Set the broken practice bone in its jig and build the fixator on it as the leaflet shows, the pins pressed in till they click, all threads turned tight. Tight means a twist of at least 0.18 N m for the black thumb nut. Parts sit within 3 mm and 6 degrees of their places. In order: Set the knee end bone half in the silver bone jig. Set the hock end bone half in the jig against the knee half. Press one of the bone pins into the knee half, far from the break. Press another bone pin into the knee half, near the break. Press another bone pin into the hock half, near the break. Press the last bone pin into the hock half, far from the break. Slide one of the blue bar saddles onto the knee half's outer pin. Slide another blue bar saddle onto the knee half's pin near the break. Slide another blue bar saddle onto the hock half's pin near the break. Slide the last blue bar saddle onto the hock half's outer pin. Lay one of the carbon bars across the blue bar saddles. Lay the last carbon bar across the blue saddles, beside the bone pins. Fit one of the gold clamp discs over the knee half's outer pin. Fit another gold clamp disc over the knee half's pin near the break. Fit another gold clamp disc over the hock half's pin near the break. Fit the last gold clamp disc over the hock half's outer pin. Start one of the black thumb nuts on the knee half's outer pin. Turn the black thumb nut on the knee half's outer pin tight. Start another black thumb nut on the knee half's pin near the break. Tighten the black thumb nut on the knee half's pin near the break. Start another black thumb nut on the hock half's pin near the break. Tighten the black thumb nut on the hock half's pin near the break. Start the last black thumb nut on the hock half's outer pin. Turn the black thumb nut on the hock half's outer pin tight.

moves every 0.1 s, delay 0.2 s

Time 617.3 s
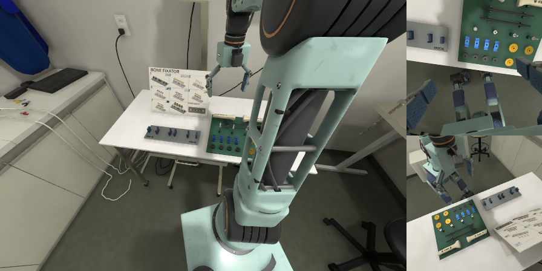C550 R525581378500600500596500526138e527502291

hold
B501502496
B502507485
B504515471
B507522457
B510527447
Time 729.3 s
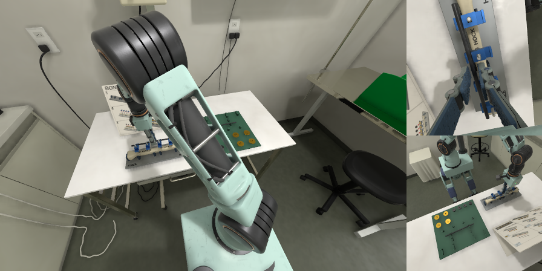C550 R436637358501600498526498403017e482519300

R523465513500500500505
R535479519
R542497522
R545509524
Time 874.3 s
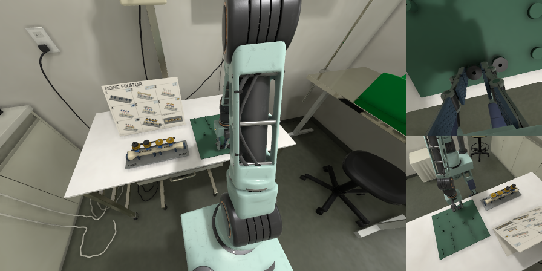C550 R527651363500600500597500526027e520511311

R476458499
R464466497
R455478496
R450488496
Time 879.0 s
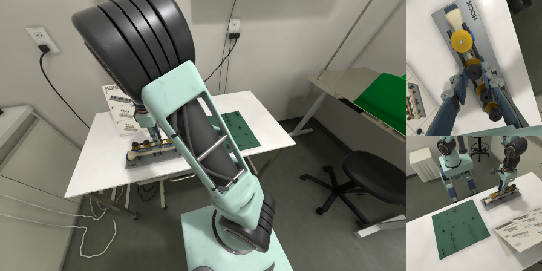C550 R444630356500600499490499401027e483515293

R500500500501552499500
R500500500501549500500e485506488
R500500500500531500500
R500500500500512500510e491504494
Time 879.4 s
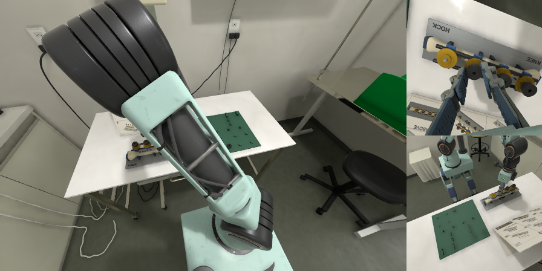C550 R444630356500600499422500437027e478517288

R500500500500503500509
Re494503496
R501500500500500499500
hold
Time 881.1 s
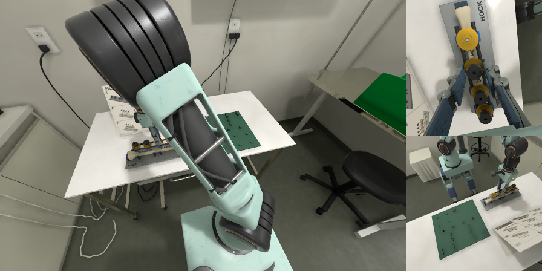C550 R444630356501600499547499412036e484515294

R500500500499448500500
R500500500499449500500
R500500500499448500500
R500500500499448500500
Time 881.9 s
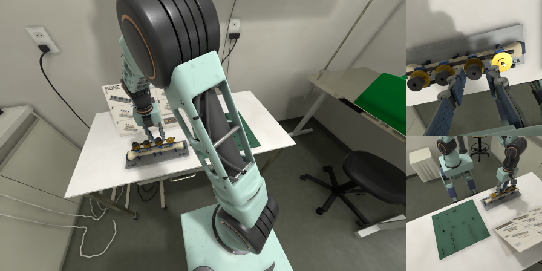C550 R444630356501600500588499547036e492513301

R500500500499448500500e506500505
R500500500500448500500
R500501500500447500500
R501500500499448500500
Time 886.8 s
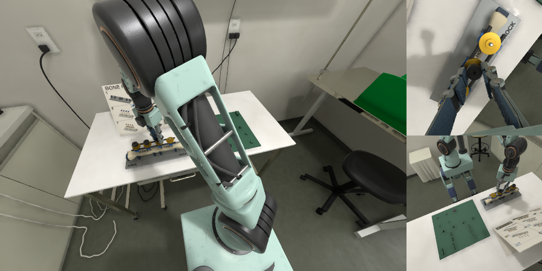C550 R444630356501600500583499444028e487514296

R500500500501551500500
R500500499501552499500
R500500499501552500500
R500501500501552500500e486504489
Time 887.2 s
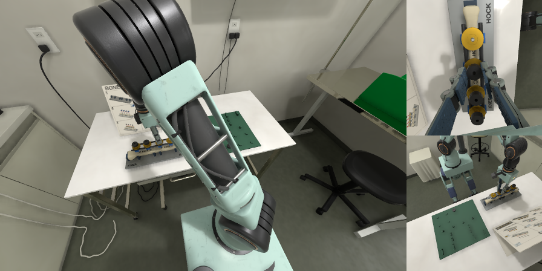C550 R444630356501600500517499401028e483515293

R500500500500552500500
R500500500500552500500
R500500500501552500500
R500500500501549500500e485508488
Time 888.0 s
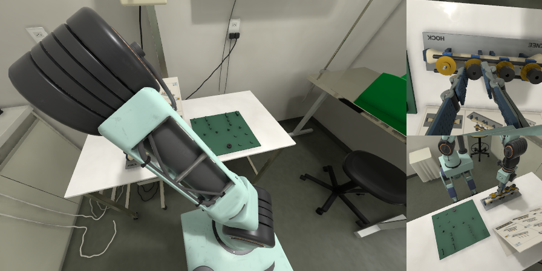C550 R444630356500600500416500446028e473519285

R500500500500500500500
hold
hold
hold
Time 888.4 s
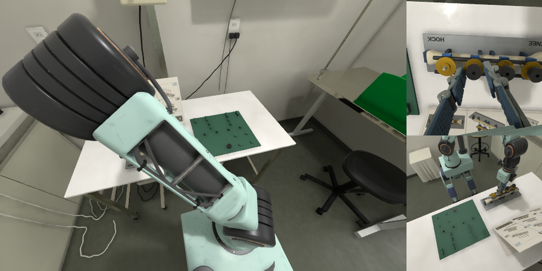C550 R444630356501600500416500446036e473519284

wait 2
R500500500500478500500
R500500500499457500500
R501500500499449500500
R500500500499448500500
R500500500499448500500
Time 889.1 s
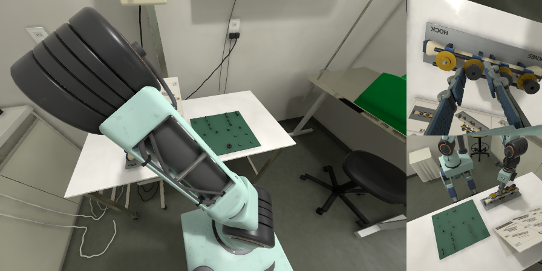C550 R444630356501600499444500417036e476517287

R500500500499449500500
R500500500499447500500
R500500500500448501500
R500500500500449501500
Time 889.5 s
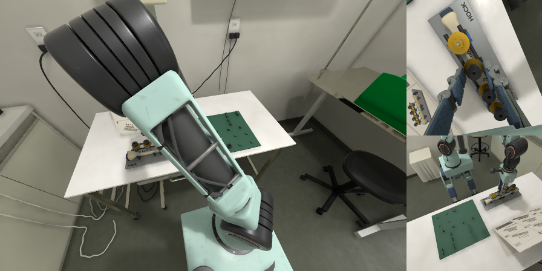C550 R444630356502600499529499404036e481515292

R500500500499449500500
R499500500499448500500
R500500500499449500500
R500500500499448500500e506498506
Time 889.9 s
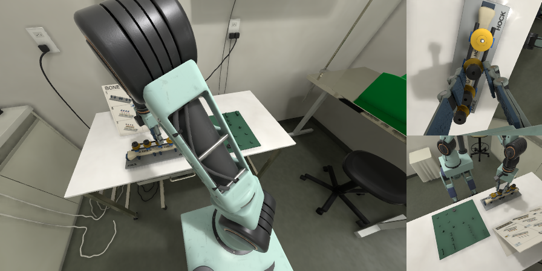C550 R444630356501600500583499444036e486514295

R500500501500448500500
R500500500500448500500
R501500500499449500500
R500500500499448500500
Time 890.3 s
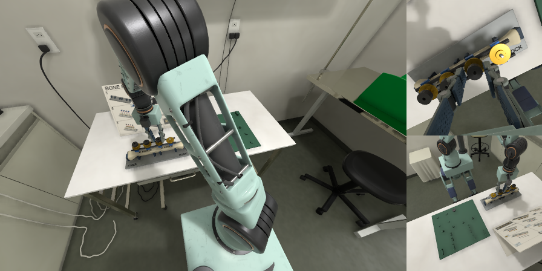C550 R444630356501600500598499519036e490513298

R500500500500448500500
R500500500500448500500
R500500500499449500500
R500500500499449500500
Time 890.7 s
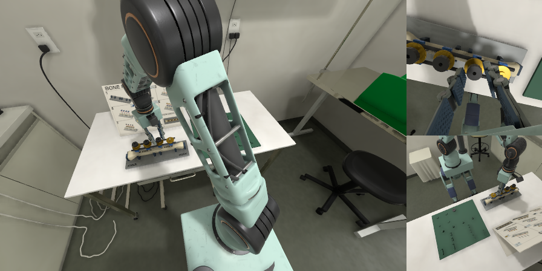C550 R444630356501600500556499583036e494513302

R500500500500448500500
R500500500500448500500
R500500500499449500500
R500500500499448500500
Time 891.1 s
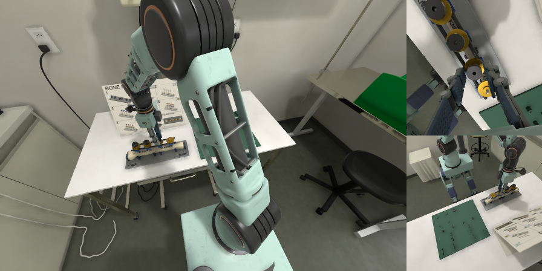C550 R444630356500600500481500598036e498513305

R500500500500448500500e506501506
R500500500500448500500
R500500500500447500500
R500500500499448500500
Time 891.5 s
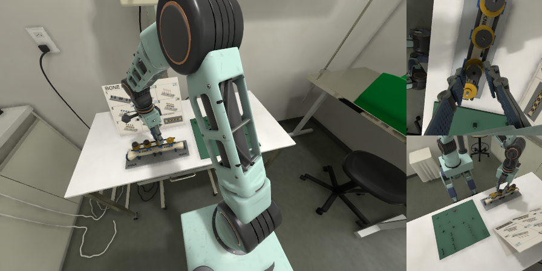C550 R444630356501600500417500556036e501514309

R500500499499448500500
R500500500500448500500
R500500500500452500489
R500501500499470500500
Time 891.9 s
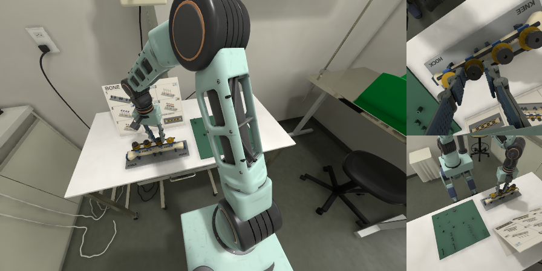C550 R444630356501600500402501481036e505515313

R500501500500489500500
R500500500
hold
hold
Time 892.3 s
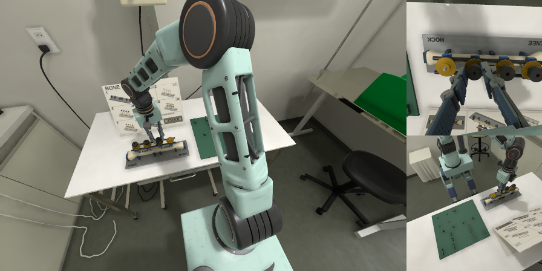C550 R444630356501600500416501446028e506515314

R500500500500522500500
R500500500500544500500
R500500500500551500500
R500500500500551500500
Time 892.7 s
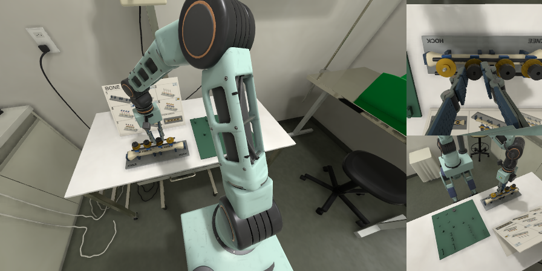C550 R444630356501600500406500467028e505515313

R500500500501552500500
R499500500501552500500
R500500500500552500500
R500500500500551499500
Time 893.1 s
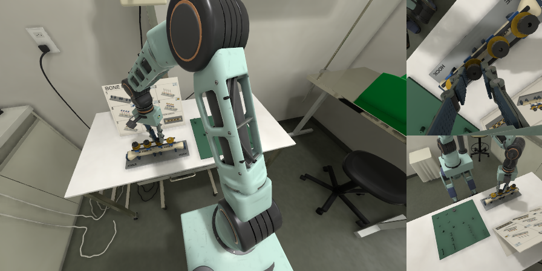C550 R444630356500600500410500543028e501514309

R500500500500551499500e488499490
R500501500501552500500
R500501500501552500500
R500501500500552500500
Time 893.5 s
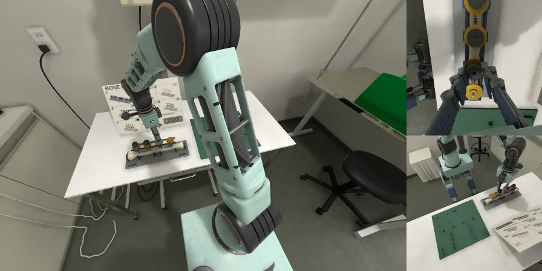C550 R444630356501600500466500594028e497513305

R500500500500552500500
R500500500500552500500
R500500500500551500500
R500500500500552500500
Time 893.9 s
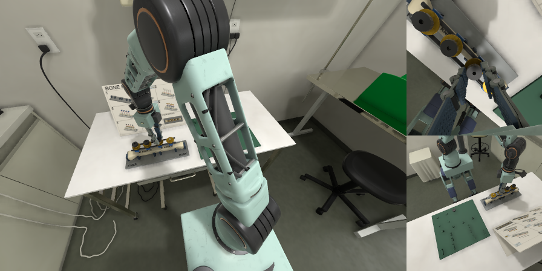C550 R444630356501600500542500591028e493513302

R500501500501553499500
R500500500501550499500
R500500500500536500500
R500500500500525500500
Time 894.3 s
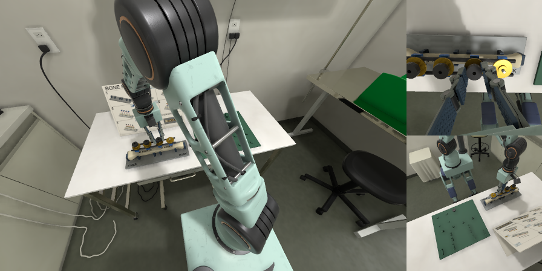C550 R444630356501600500594499535028e489514299

R500500500500519500500
R500500500500517500500
R500500500500516500500
R500500500501519500500
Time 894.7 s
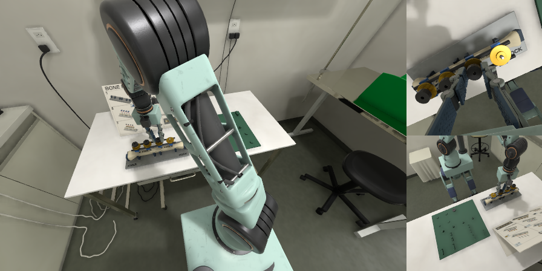C550 R444630356501600499600499497028e488514298

R500500500501532500500
R501500500501542500500
R500500500500536500500
R500500500500525500500
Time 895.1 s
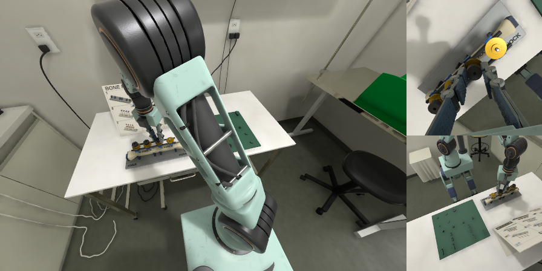C550 R444630356501600500591499459028e486514295

R500500500500518500500
R500500499500517500500
R500500500500517500500e494502494
R500500500500519500500
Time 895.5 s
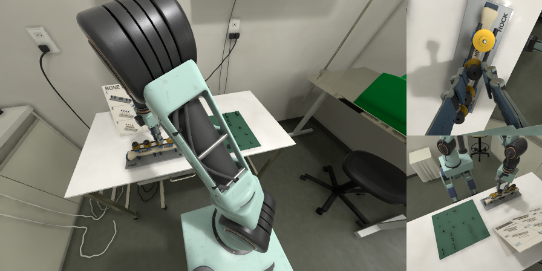C550 R444631356501600499569499428028e484515294

R500500500501531500500
R500500499501544499500
R500500499501550499500
R500500500500550500500
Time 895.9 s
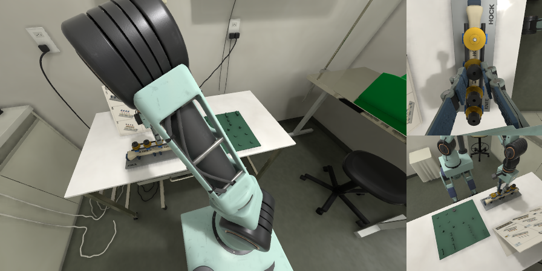C550 R444630356501600500535499406028e481516291

R500500500500538501500
R500500500501524500500
R500500500501518500500
R500500500500517500500
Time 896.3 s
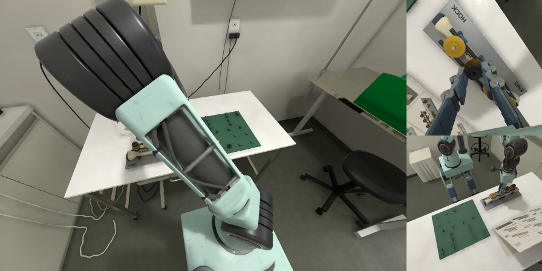C550 R444630356500600499473499404028e477517288

R500500500500517500500
R500500500500519500500
R500500500500531500500
R500500500501541500500
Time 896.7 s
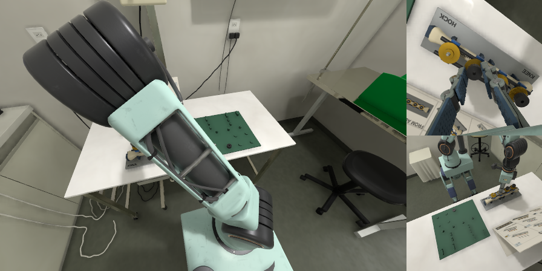C550 R444630356500600500448500415027e476518287

R500500500501529500500
R500500500500511500500
hold
hold
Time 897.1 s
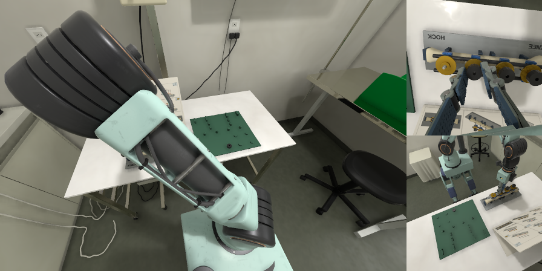C550 R444630356500600500417500445027e473519285

hold
R500500500500500500509
R500500500500501500500
hold
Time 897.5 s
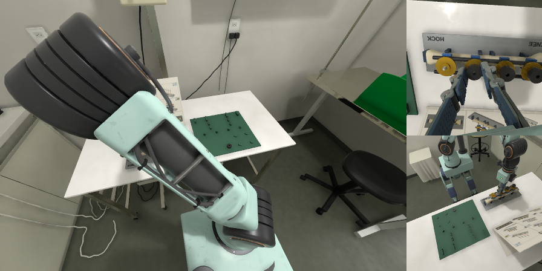C550 R444630356500600499416500445029e473519285

hold
R500500500500479499500
R500500500500457499500
R500500500499448500500
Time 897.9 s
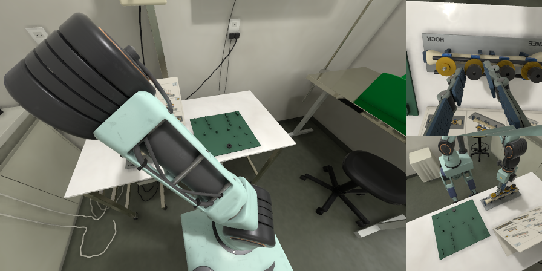C550 R444631356501600500423500436037e473519285

R500500500499448500500
R500500500499448500500
R500500500499448500500
R500500500499448500500
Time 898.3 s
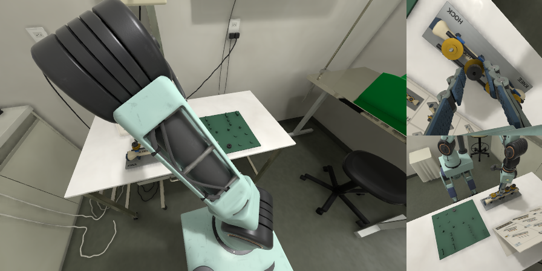C550 R444631356501600500490500401037e479516290

R500500500499448500500
R500500500499449500500
R500500500499448500500
R500500500499448500500e508498506
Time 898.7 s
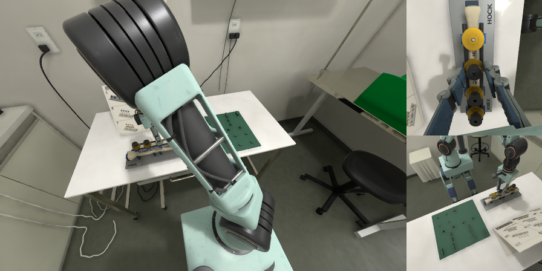C550 R444631356501600500570499429037e484515294

R500500500499448500500
R500500500499448500500
R500500500499448500500
R500500500499448500500
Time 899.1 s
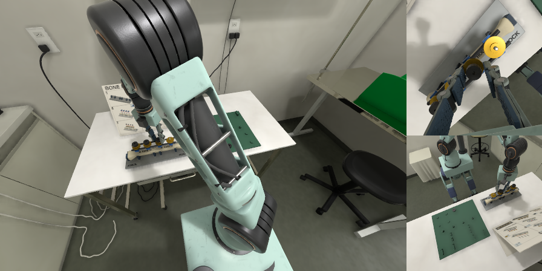C550 R444630356501600500599498490037e487514297

R500500500499448500500
R500500500499448500500
R500500500499448500500
R500500500499448500500
